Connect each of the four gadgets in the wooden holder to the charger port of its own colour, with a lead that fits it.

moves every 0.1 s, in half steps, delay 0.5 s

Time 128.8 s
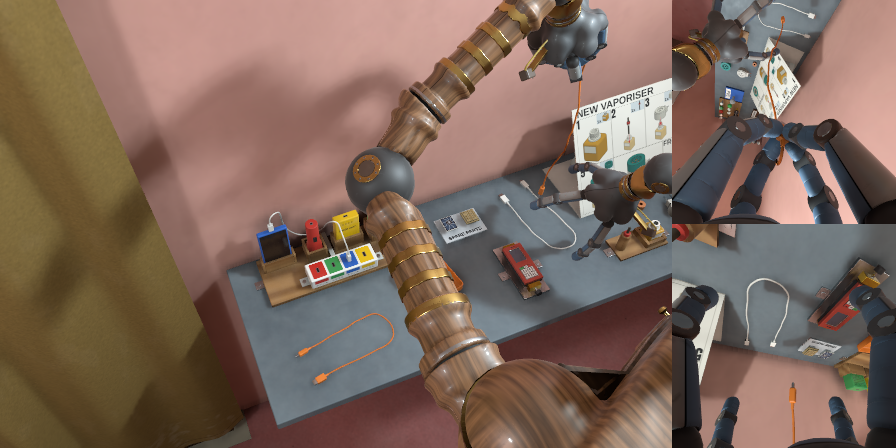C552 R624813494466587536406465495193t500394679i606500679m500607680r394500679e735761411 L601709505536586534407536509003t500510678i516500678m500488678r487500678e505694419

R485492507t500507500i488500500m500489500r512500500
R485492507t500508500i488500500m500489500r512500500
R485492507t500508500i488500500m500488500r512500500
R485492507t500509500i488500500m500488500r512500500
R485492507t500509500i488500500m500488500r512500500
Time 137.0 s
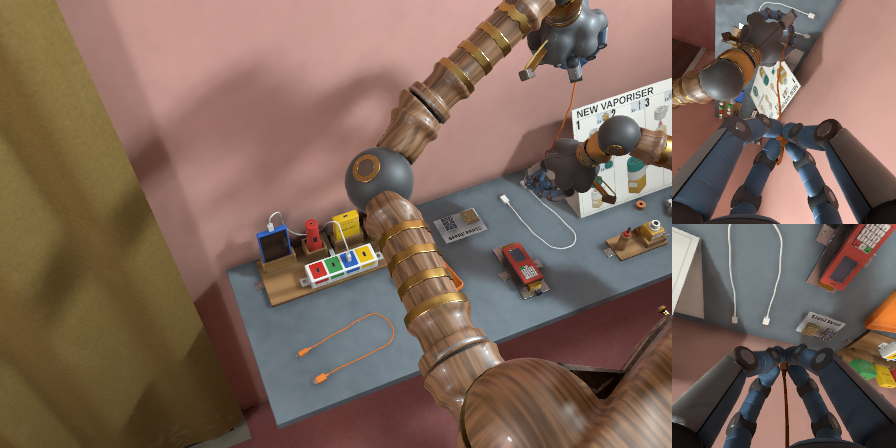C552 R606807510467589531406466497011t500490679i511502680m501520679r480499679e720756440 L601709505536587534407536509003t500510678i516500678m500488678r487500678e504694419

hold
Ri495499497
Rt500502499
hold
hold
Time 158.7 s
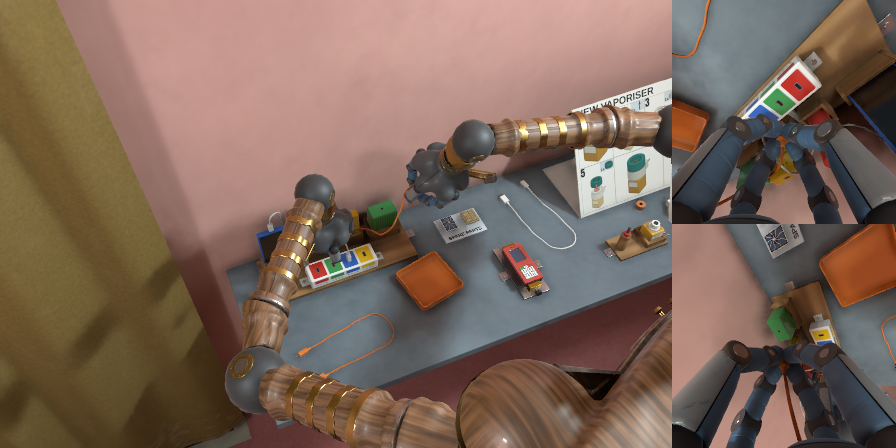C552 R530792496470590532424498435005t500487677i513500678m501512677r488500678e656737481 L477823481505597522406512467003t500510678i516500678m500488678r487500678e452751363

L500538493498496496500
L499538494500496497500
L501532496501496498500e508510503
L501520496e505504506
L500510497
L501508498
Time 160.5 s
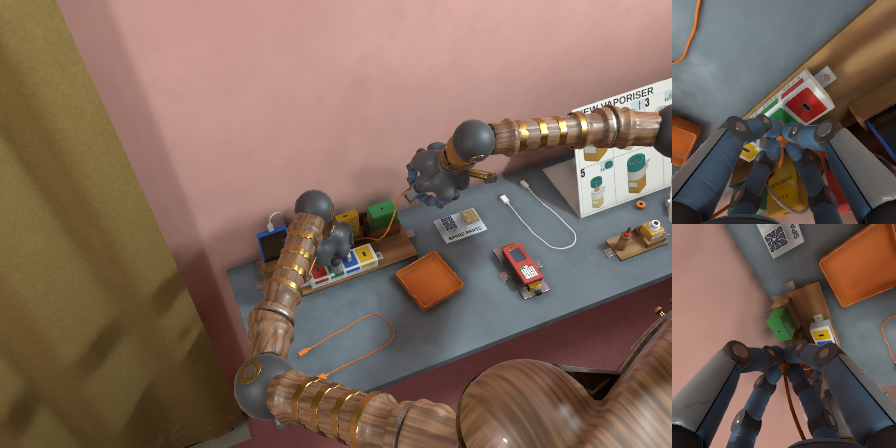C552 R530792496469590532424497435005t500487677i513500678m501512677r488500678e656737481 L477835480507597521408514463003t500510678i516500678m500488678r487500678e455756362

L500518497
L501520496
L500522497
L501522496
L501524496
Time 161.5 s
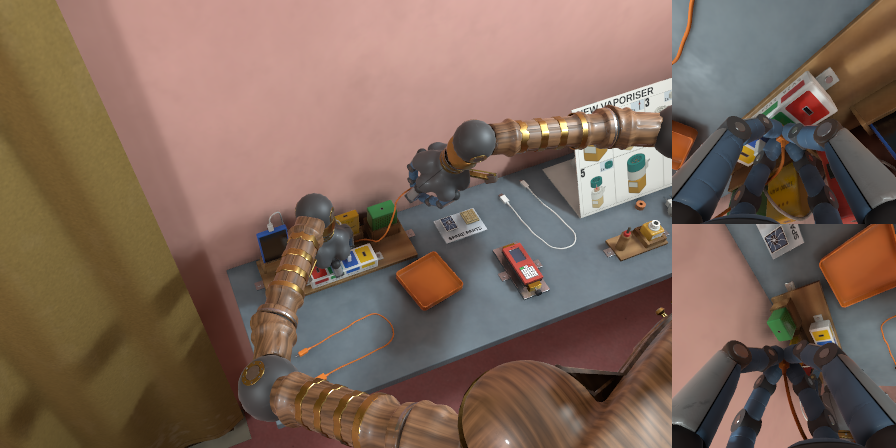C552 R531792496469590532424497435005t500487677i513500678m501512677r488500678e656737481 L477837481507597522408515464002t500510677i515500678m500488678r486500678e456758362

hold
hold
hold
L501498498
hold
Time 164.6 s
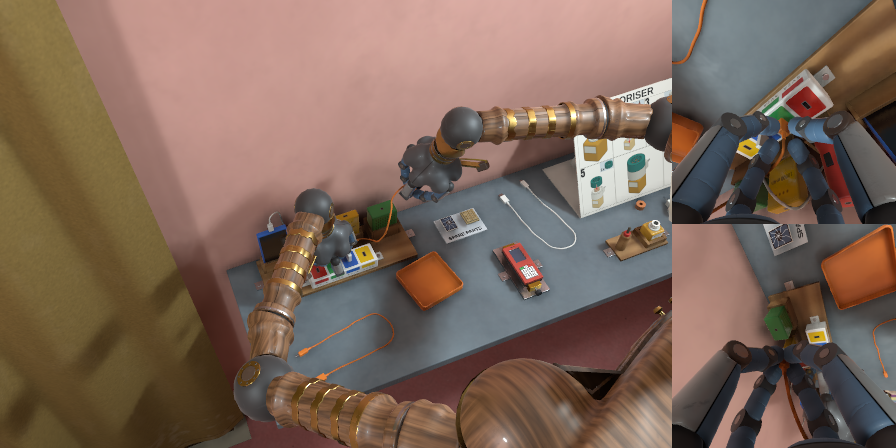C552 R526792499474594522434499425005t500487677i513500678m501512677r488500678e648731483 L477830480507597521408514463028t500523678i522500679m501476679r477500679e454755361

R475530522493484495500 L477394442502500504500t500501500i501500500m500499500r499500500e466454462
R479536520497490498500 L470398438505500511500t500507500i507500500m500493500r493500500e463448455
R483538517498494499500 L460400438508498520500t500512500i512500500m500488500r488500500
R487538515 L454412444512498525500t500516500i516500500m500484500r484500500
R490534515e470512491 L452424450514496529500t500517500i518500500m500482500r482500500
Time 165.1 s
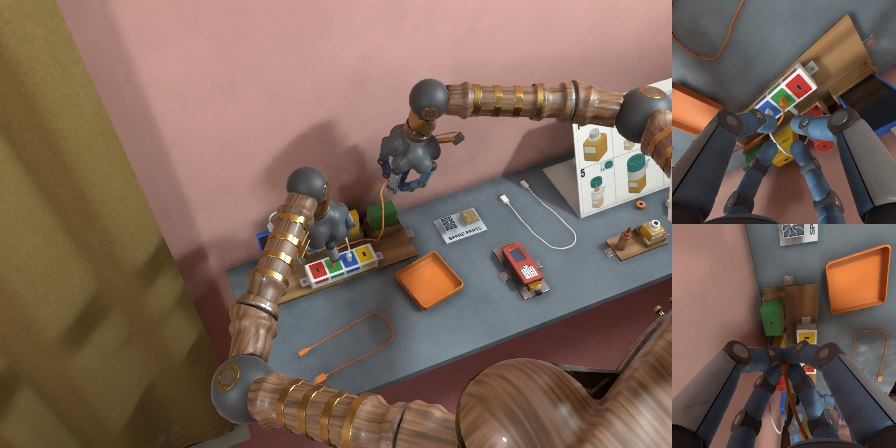C552 R517794506482598504453495412005t500487677i513500678m501512677r488500678e632728483 L474804472506597522408514463030t500525678i525500679m500475679r475500679e445745353

R494528513502500501500e476506493 L459442461512496525500t500517500i519500500m500482500r482500500
R497520508 L472460473509498518500t500512500i514500500m500486500r486500500
R499514504 L486478485504498512500
R502508504 L496492495501500506500
hold
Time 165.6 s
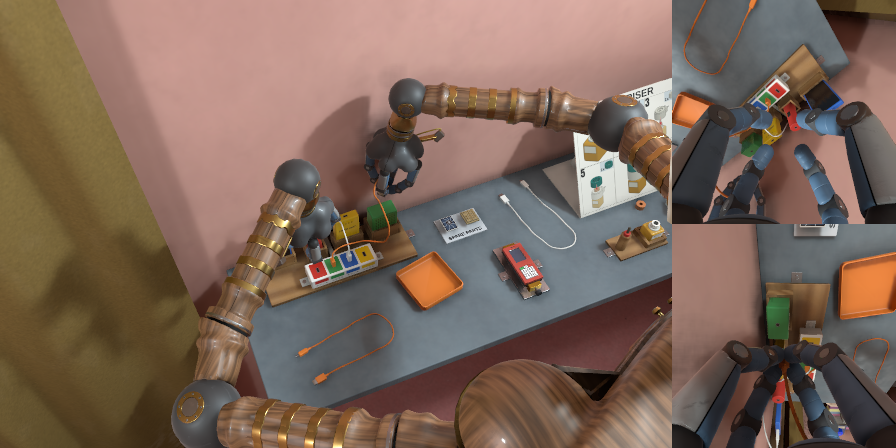C552 R511805511484599499460493409005t500487677i513500678m501512677r488500678e623731481 L462778457489595531407502463059t500540678i538500679m500462678r462500679e436732337

hold
hold
L503498500
hold
L503498502
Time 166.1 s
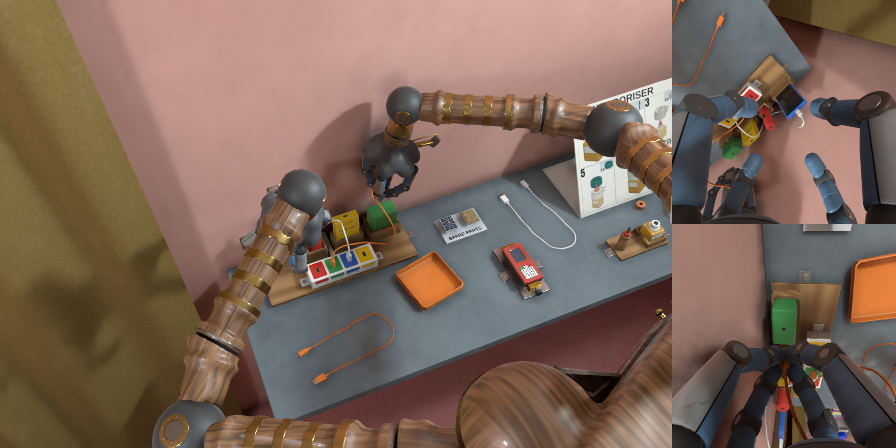C552 R510808512483598502460494408005t500487677i513500678m501512677r488500678e622732481 L456770452477590536408492461090t500555678i555500679m500445678r445500679e434729332

hold
L504498501
hold
hold
R503516502
R502532504494500498500
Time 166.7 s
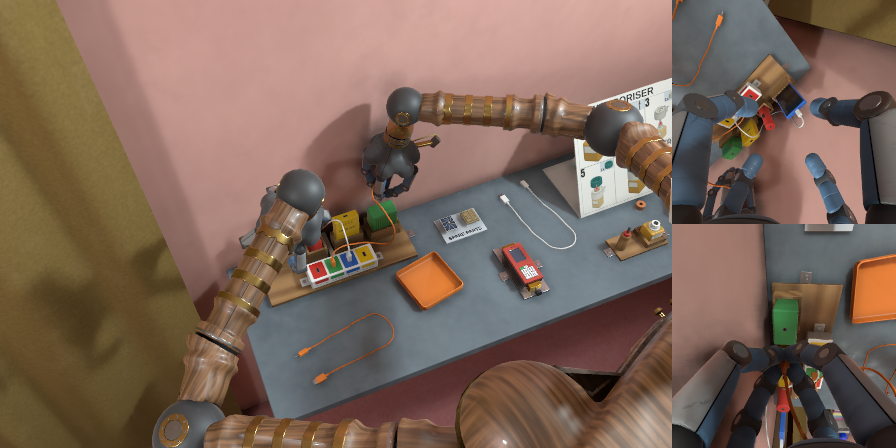C552 R510809513483598502460495408005t500487677i513500678m501512677r488500678e622732481 L456770452477590536408492461090t500555678i555500679m500445678r445500679e434729332

R501542506
R503544507
R504538508
R503526507
R505520506
R507516505
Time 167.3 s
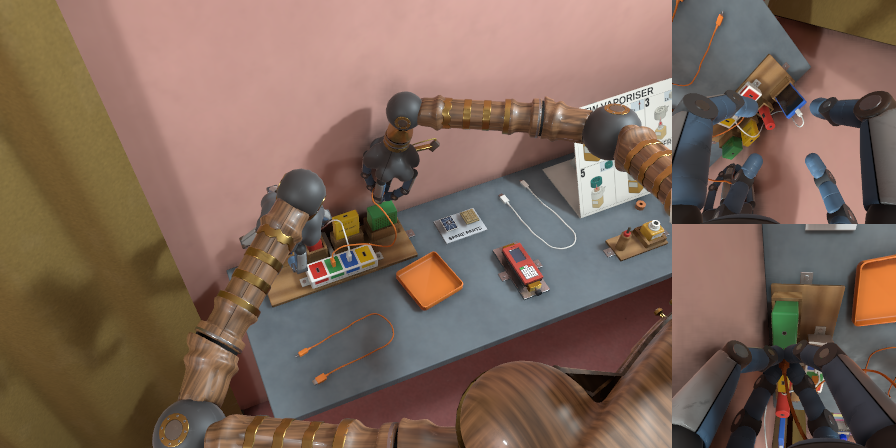C552 R509813513482598502460495408005t500487677i513500678m501512677r488500678e622734480 L456770452477590536408492461090t500555678i555500679m500445678r445500679e434729332

hold
R504504505
hold
hold
hold
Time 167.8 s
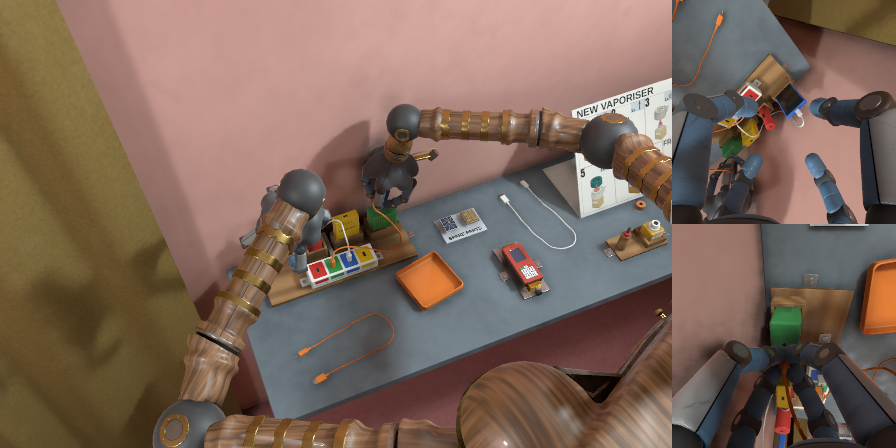C552 R509820513482598503460496408005t500487677i513500678m501512677r488500678e621738478 L456770452477590536408492461090t500555678i555500679m500445678r445500679e434729332

R505506506
R507510507
R507512507
R507512507
R507512507e475498495
R505514506e476498493
R505514506e471502492
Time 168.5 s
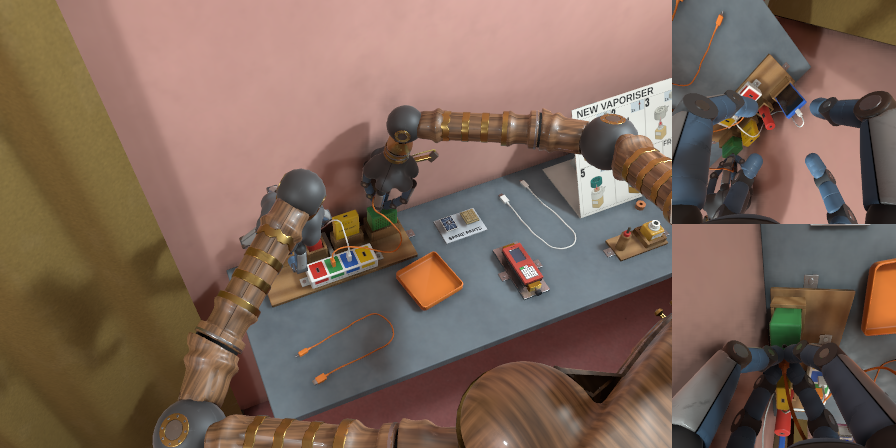C552 R509821513482598503460496408005t500487677i513500678m501512677r488500678e621739478 L456770452477590536408492461090t500555678i555500679m500445678r445500679e434729332

R505516506
R505520506
R505522506
R505524506
R505526506
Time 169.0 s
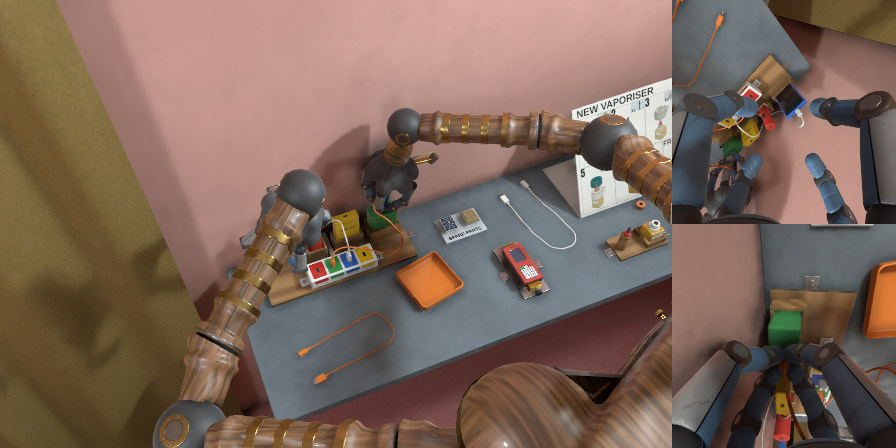C552 R509823513482598504460496408005t500487677i513500678m501512677r488500678e621739478 L456770452477590536408492461090t500555678i555500679m500445678r445500679e434729332

R505526506
R507528505
R507528505
hold
hold
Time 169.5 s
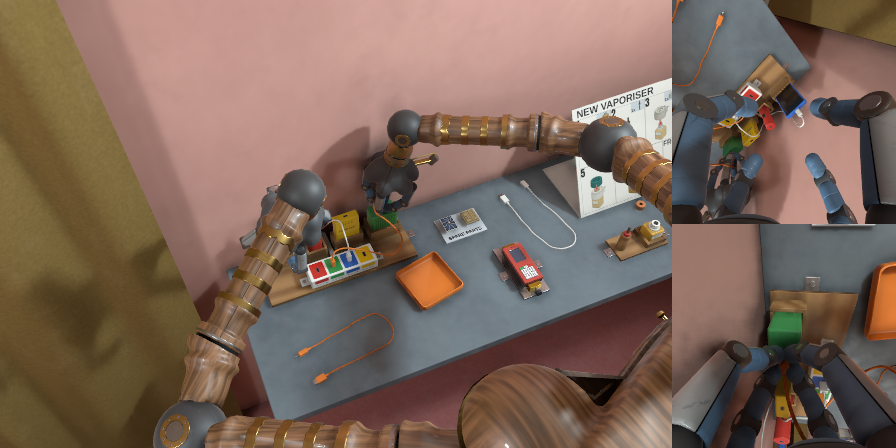C552 R509824513482598504461496408005t500487677i512500678m501512677r488500678e620740478 L456770452477590536408492461090t500555678i555500679m500445678r445500679e434729333

R505514503494500498500t500517489i473500482m500476483r528500481
R503502502500500500500t500508495i485500491m500487492r515500490
R502498501t500499500i500500499m500501500r500500499
Rt500495502i505500501m499506502r494500501
Rt500495501i506500501m499506502r494500501
R504498501t500496501m499505502r495500501
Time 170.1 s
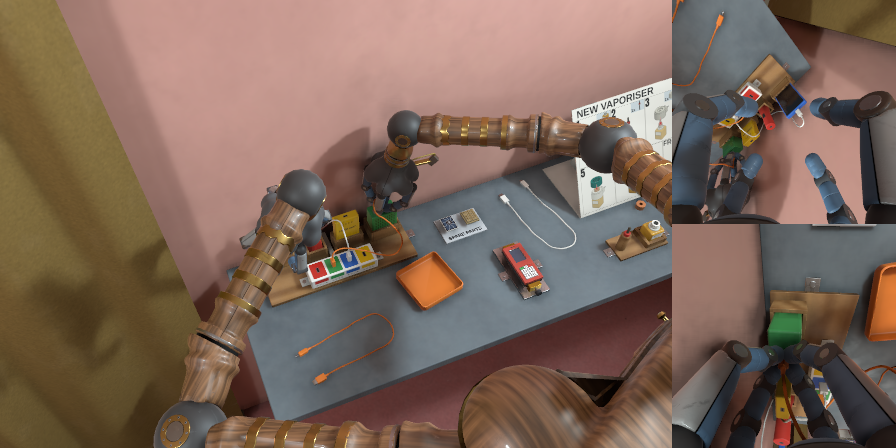C552 R509824513482598504461496408005t500487677i512500678m500511677r488500678e620740478 L456770452477590536408492461090t500555678i555500679m500445678r445500679e434729333

R507496500494500498500i505500502m500502501r498500500
R507490500492500497500i505500502
R507472500i504500502m500499500r501500500
R508450499500502500500t500497500i506500501m500503499r497500500e503474509
R509434497t500494500i506500500m500506500r494500500e509466511
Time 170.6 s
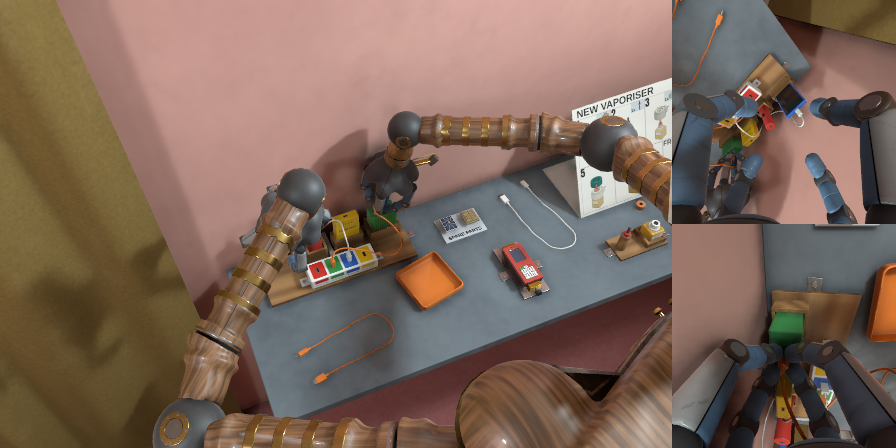C552 R509824514481598505461498408014t500484678i515500678m500517678r483500679e622740478 L456770452477590536408492461090t500555678i555500679m500445678r445500679e434729332

R513426492499500502500i504500500m500506500r494500500e511466512
R521418488i502500500
R531416480
R552416471m500501500
R571422464500498497500e563466515
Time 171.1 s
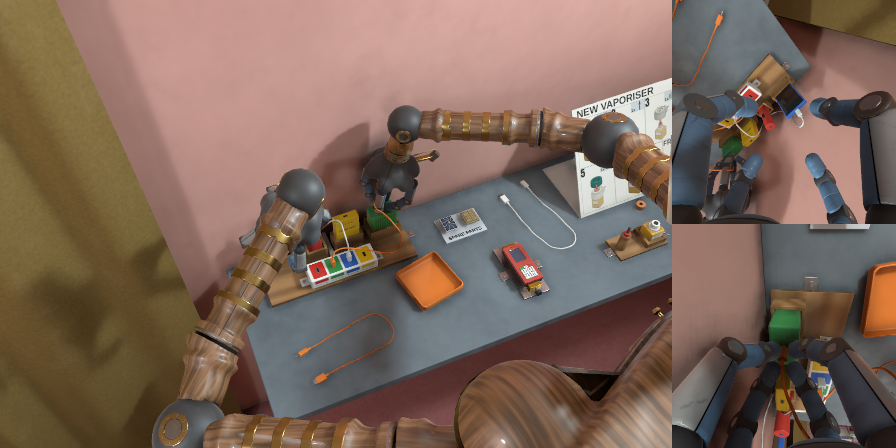C552 R510817513482598505460497408021t500479679i522500679m500519679r480500679e624736480 L456770452477590536408492461090t500555678i555500679m500445678r445500679e434729332

R592438474503494495500
R605458485507488493500
R613482498511482491500
R616498508512480489500e587482497
R616504515514480488500e588480493
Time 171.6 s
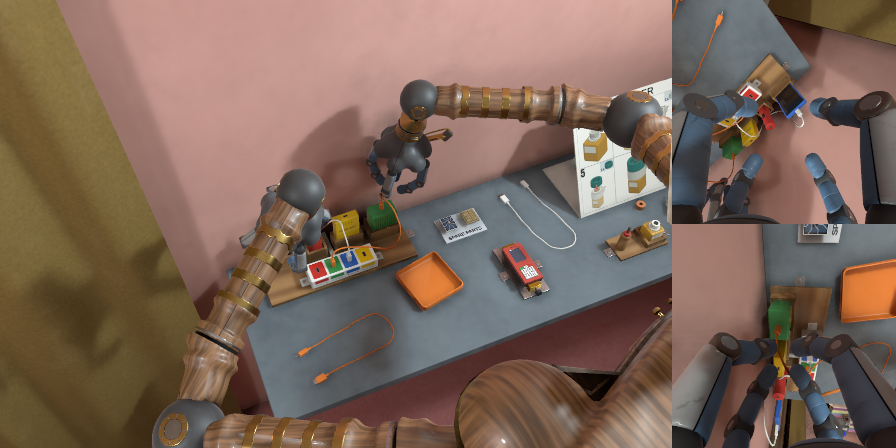C552 R517797509481598505460497408030t500475679i525500679m500524679r475500679e634729484 L456770452477590536408492461090t500555678i555500679m500445678r445500679e434729332

R616504515515480486500e586480489
R616504515515480486500e586482485
R615502514515480486500e584482481
R615502514515480486500e582478477
R615504514513480485500e579472474
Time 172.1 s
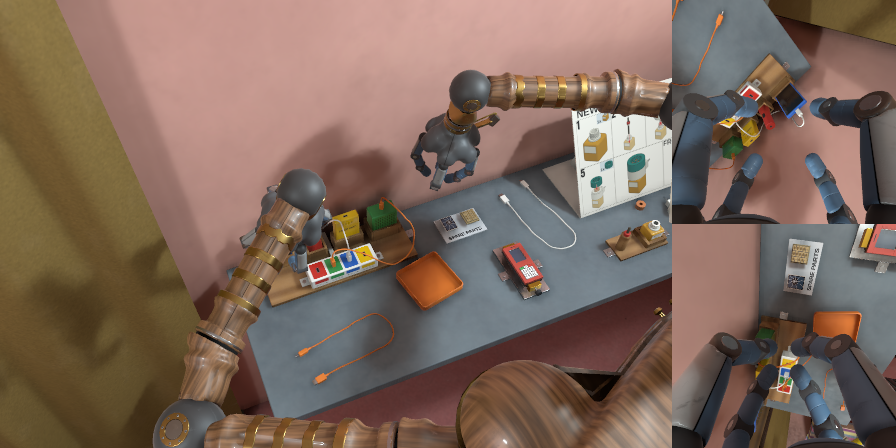C552 R545788506486598512472508404030t500475679i525500679m500525679r475500679e659722485 L456770452477590536408492461090t500555678i555500679m500445678r445500679e434729332

R615504514513480485500e579470470
R613502513513480485500
R612502514511480484500
R610504513511482484500
R600502511510484485500
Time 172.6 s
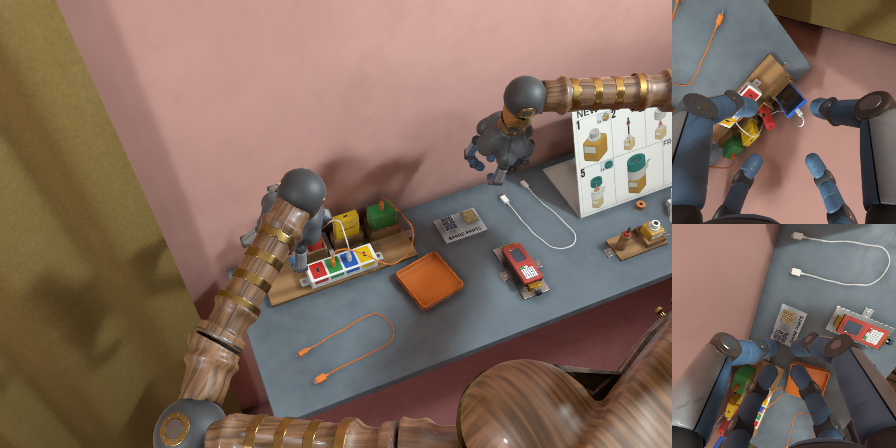C552 R577789511494597525493525403030t500475679i525500679m500525679r475500679e685716479 L456770452477590536408492461090t500555678i555500679m500445678r445500679e434729332

R584502509509486487500
R563500507508490489500
R542500502505494493500
R520500499502496497500
hold
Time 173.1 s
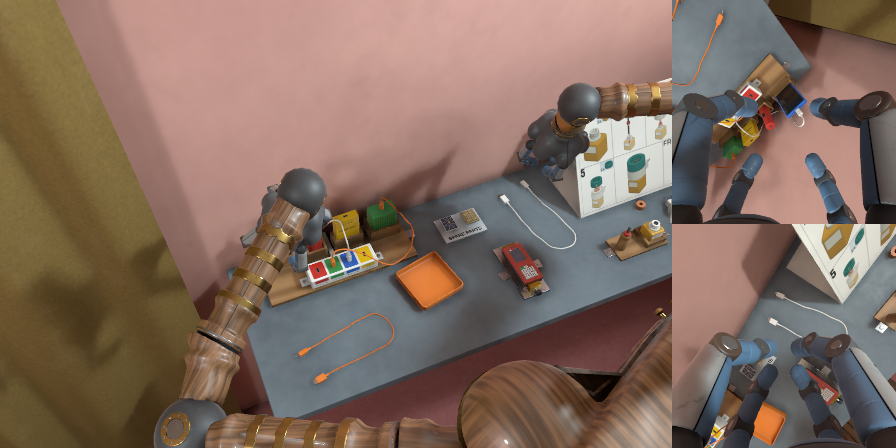C552 R609790516502593536516535408030t500475679i525500679m500525679r475500679e708708468 L457770452477590536408492461090t500555678i555500679m500445678r445500679e434729332

hold
hold
hold
R500496497
hold
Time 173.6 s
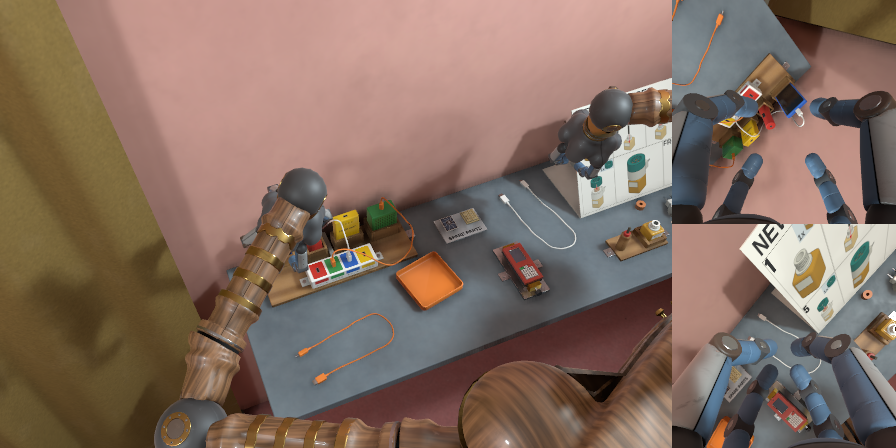C552 R624791518506591542527539412030t500475679i525500679m500525679r475500679e718705460 L457770452477590536408492461090t500555678i555500679m500445678r445500679e434729333

hold
hold
Rt500496502i506500502m500504502r494500502
R500498497t500476507i532500507m500525507r468500508
Rt500447508i581500501m500555507r425500504
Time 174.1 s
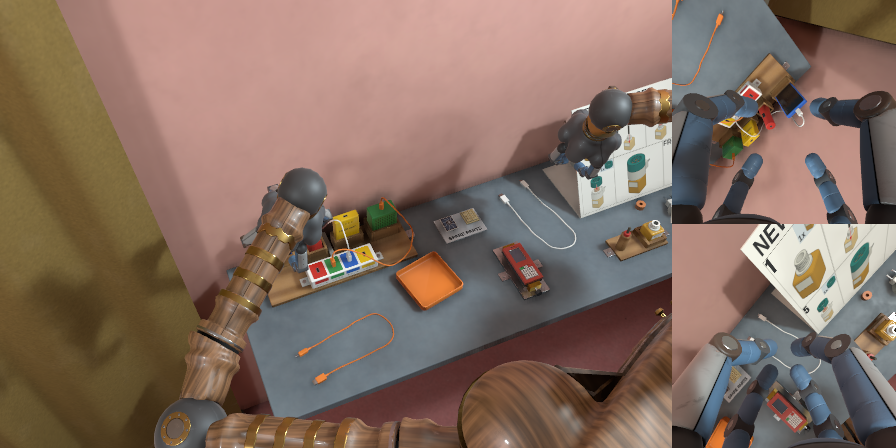C552 R624791518506591542527539412030t500475679i525500679m500525679r475500679e718704460 L457770452477590536408492461090t500555678i555500679m500445678r445500679e434729333

Rt500431499i599500484m500571499r406500488
Rt500446493i584500471m500559492r425500479
Rt500468492m500534492r450500474
Ri520500486r477500484
Rt500495498r487500490
Rr494500495
hold
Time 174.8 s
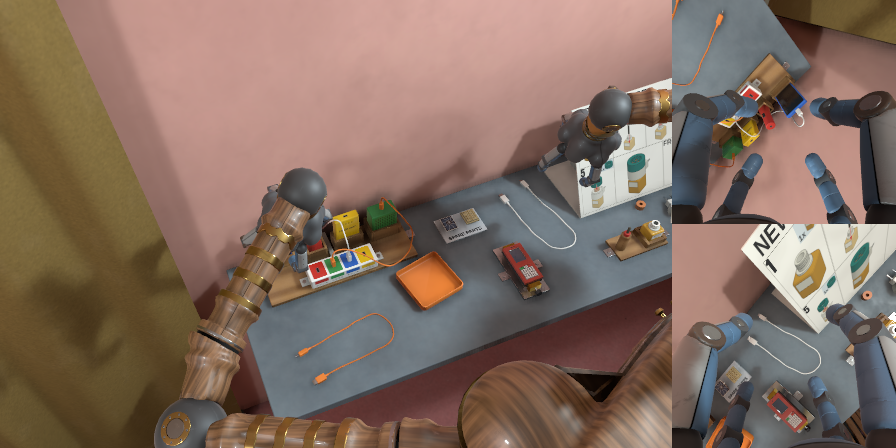C552 R624791518506591542527539412134t500422687i599500684m500575687r406500685e718704460 L457770452477590536408492461090t500555678i555500679m500445678r445500679e434729333

R500500497500502500500t500509500m500495500 L504500498
R497504498499506502500t500513500m500490500 L512502501501500498500
R495510497497510505500t500512500m500489500 L519506504500502497500
R493514495497514508500t500508500m500490500 L527508507498504496500
R491520496496518509500t500505500m500490499 L535510510499504494500
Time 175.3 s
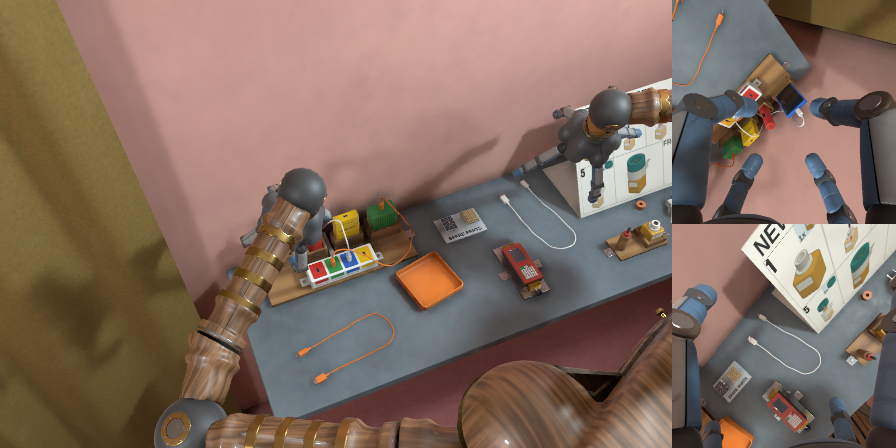C552 R624791518506591542527539412196t500390679i645500658m500609679r355500658e718704460 L457770452477590536408492461090t500555678i555500679m500445678r445500679e434729333

R489524495495522511500t500504500m500490500 L541512511500506493500e506508519
R489526495492526511500t500505500m500489500 L547516513500508493500
R487528494492528511500t500507500m500489500 L550518515500508493500
R486530495492530511500t500508500m500489500 L555518516500506493500
R486530495492530511500t500508500m500489500 L556518517501508491500
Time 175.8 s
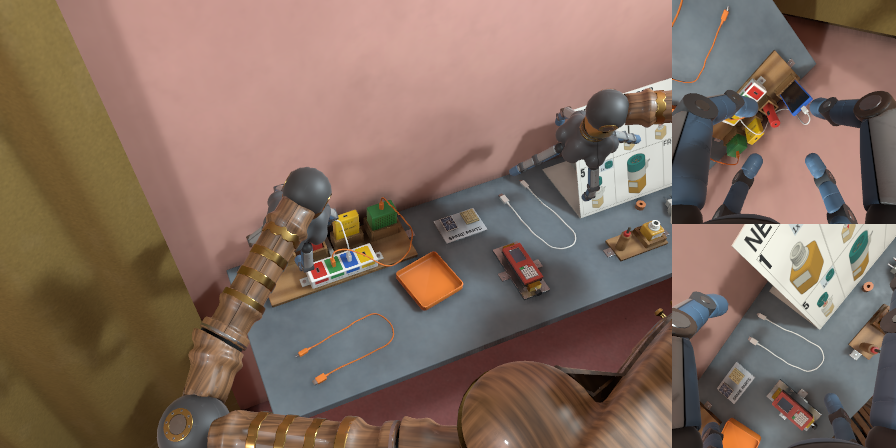C552 R623793518506592540519538410172t500405679i645500659m500596680r354500658e717708461 L461771454479591536408494463090t500555678i555500679m500445678r445500679e435731335

R486530495493530510500t500507500m500488500 L556518517500508490500
R486528495493530510500t500507500m500488500e480534508 L556518517500508490500
R486528495493530510500t500508500m500488500 L557520516501508491500
R485530494493530510500t500508500m500488500 L557520516501508491500e517516531
R486530495492532509500t500508500m500488500 L556518517501508491500e515512530
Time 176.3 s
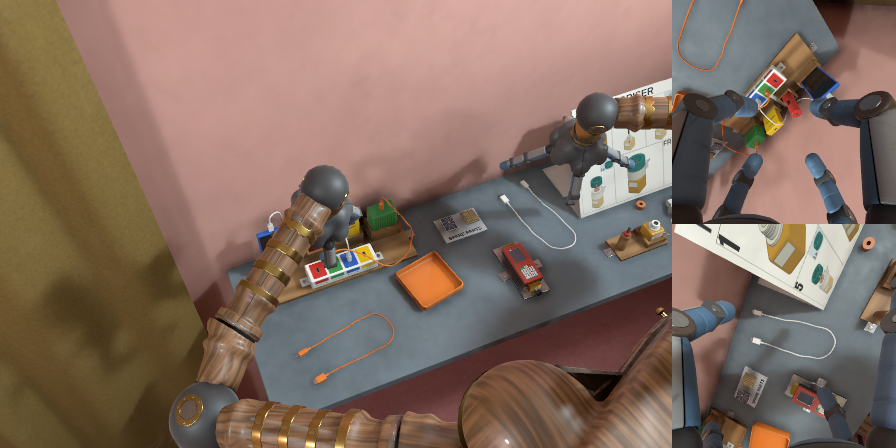C552 R620801517505595532491532406145t500415679i645500659m500579679r354500658e714718462 L474776458487592536405500468090t500555678i555500679m500445678r445500679e437734341

R486530495492530509500t500511500m500487500 L556518517501508491500
R485530494493530507500t500512499m500487498 L555520516501508491500
R487530494491530506500t500512500m500487493 L556520517501508491500
R487530494491532506500t500512500m500488489 L555520516501508491500
R485530494491532506500t500512500m500489486 L557518516501508491500
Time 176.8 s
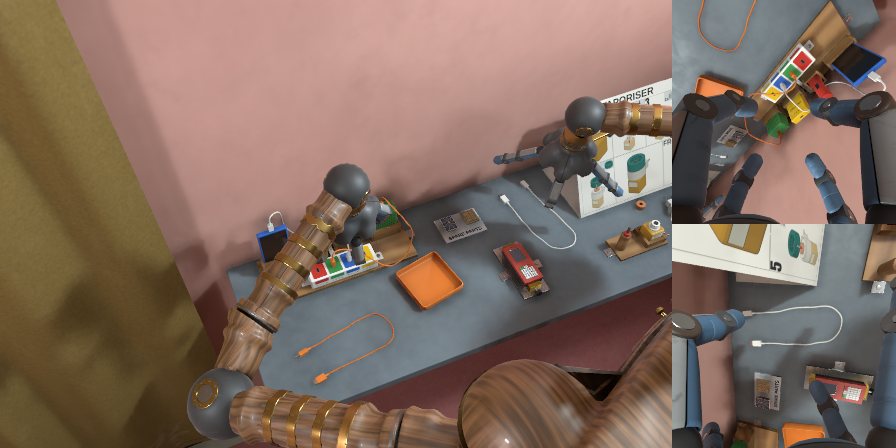C552 R615811516503597522458522412112t500428679i645500659m500559679r354500658e709731463 L492782464499593537403509476090t500555678i555500679m500445678r445500679e442740351

R485530494492530504500t500512495m500489490 L556518517503508492500
R486530495492530504500t500512490m500489495 L556520517503508492500e521516526
R486532495492532504500t500511489m500489499 L556520514501508491500
R486534495493530503500t500512489m500490500 L556518514502508490500
R486538495493526503500t500511494m500495500 L555518516504508491500
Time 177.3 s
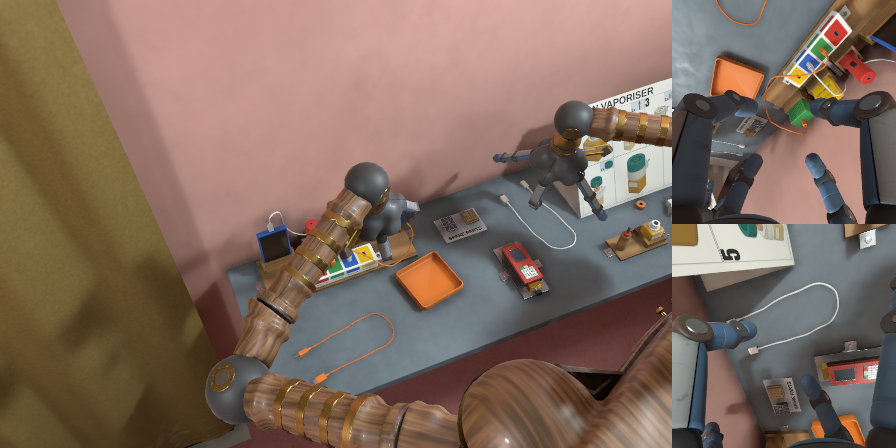C552 R612819515502599513434512426076t500445679i645500659m500540672r354500658e706739463 L507788469509593537403516483090t500555678i555500679m500445678r445500679e447745357

R489540495494520501500t500508497m500496500e476526500 L556518517503508492500
R493542495496516502500t500505499e480520501 L556518517503506492500
R495540497499512502500t500504500e482522497 L553518515504506491500
R496538495500508500500t500504500 L550516513503508492500
R498536496500504500500t500506500 L542514512503506492500
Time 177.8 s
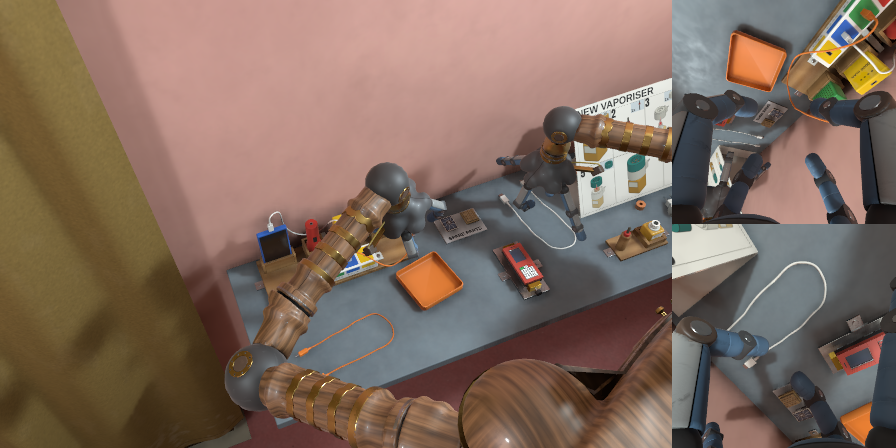C552 R608829514501600505415503448039t500465666i645500659m500524663r354500658e700749462 L523794475519591537403524491090t500555678i555500679m500445678r445500679e453750364

R498534496t500503498i500500499m500495497r501500501 L536512511503504492500
R498534496500502500500t500502500i501500499m500500499r500500499 L530510506503504495500
R498528499t500501500i503500497m500501500 L524506504502504497500
R500520497i503500497r498500498 L518506503
R500512497i504500496m500501501r495500496 L509502501
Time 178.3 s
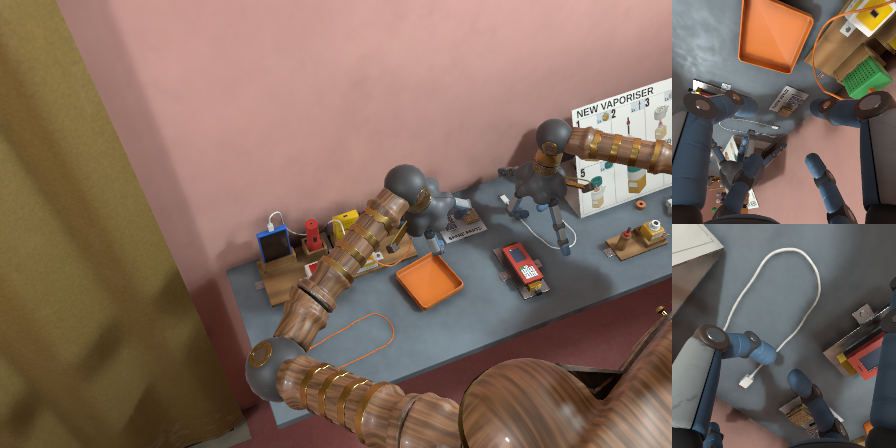C552 R606842514500600501408500462024t500477663i645500659m500520663r354500658e695757460 L540799480529588537405532499090t500555678i555500679m500445678r445500679e461757371

L504500498501500498500
Rr498500498
hold
hold
hold
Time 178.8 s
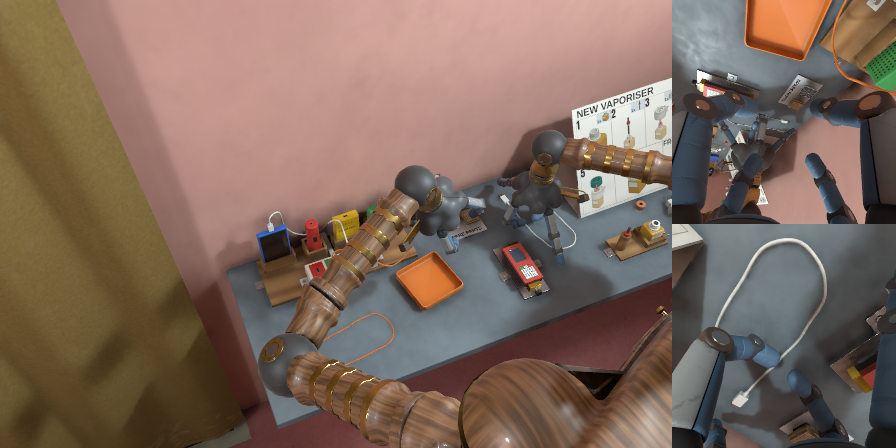C552 R606850514500600500407500463020t500480663i643500660m500519662r358500661e693760459 L547802483533587537406535502090t500555678i555500679m500445678r445500679e464759373

hold
L496498495
hold
hold
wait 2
R500502497
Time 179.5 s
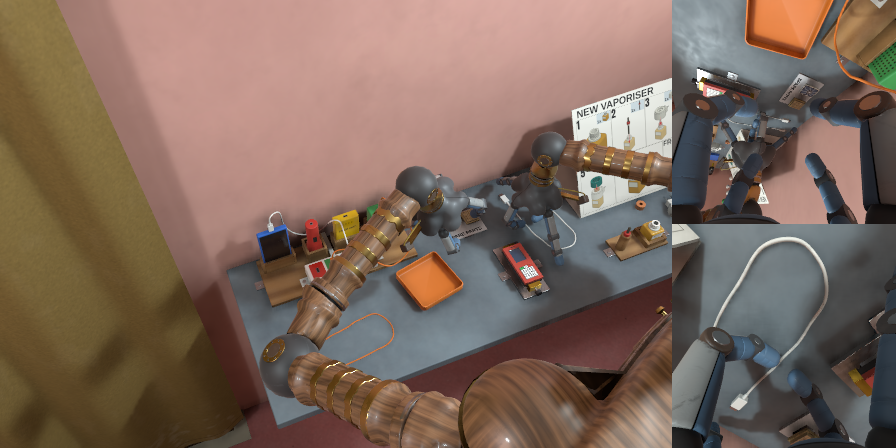C552 R606851514500600500407500463020t500480663i643500660m500520663r354500658e693761459 L548802483534586537407536502090t500555678i555500679m500445678r445500679e464759373

R500508497
R500510497
R500508497
R500508497
R500508497
R500510497
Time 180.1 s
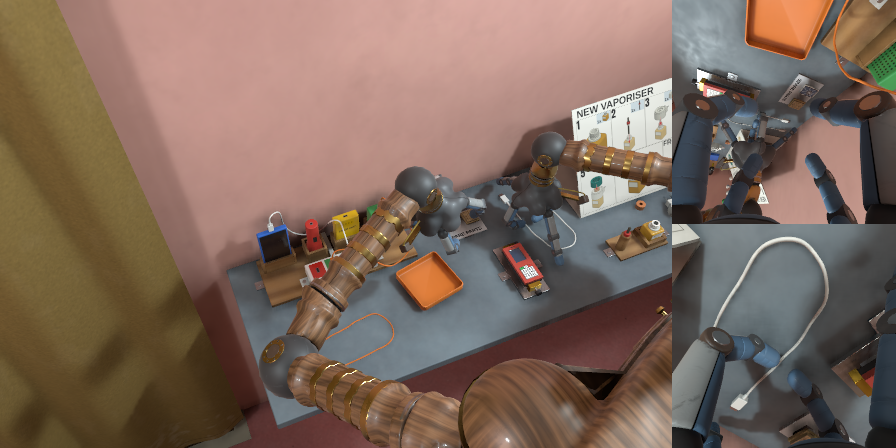C552 R606851514500600500407500463020t500480663i643500660m500520663r354500658e693761459 L547802483534586537407536502090t500555678i555500679m500445678r445500679e464759372

R500510497
R500498497
hold
hold
hold
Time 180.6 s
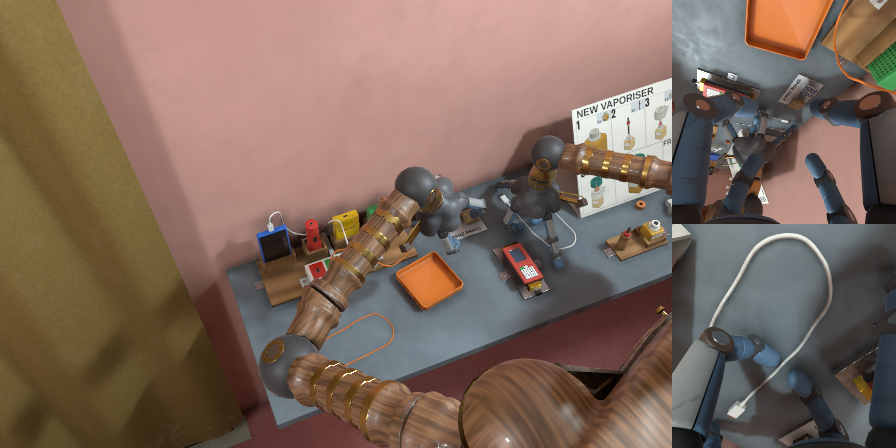C552 R606854514500600500407500463020t500480663i643500660m500520663r354500658e692762458 L547802483534586537407536502090t500555678i555500679m500445678r445500679e464759372

hold
R500498497
Rt500501501i503500497m500500501
Rt500504500m500496500
Rt500505500m500495500
